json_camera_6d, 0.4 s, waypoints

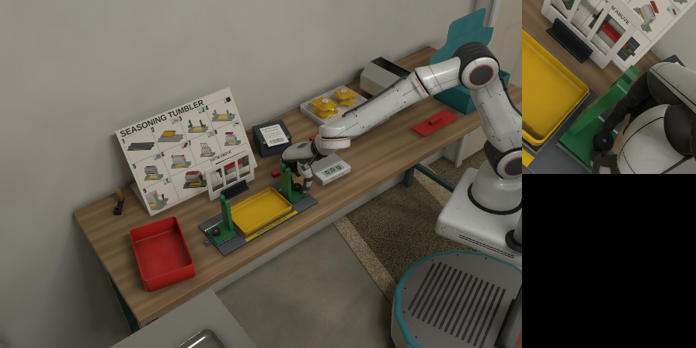R 122 36 1731, 6 75 65, -70 -43 57, 19, tips 21 38 176, 21 96 178, 9 62 103, -14 57 92, -31 57 82. Base. Camera 1218, -7 -75 -66
{"arm": {"position": [0.122, 0.036, 1.731], "rotation": [-0.710, 0.495, -0.501, -0.702, -0.432, 0.567], "gripper": 0.019, "thumb": [0.021, 0.038, 0.176], "index": [0.021, 0.096, 0.178], "middle": [0.009, 0.062, 0.103], "ring": [-0.014, 0.057, 0.092], "little": [-0.031, 0.057, 0.082]}, "base": [0.000, 0.000, 0.000]}

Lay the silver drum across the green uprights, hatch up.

{"arm": {"position": [0.122, 0.034, 1.728], "rotation": [-0.710, 0.495, -0.501, -0.702, -0.432, 0.567], "gripper": 0.024, "thumb": [0.021, 0.035, 0.176], "index": [0.021, 0.099, 0.178], "middle": [0.008, 0.062, 0.106], "ring": [-0.014, 0.057, 0.094], "little": [-0.030, 0.056, 0.084]}, "base": [0.000, 0.000, 0.000]}
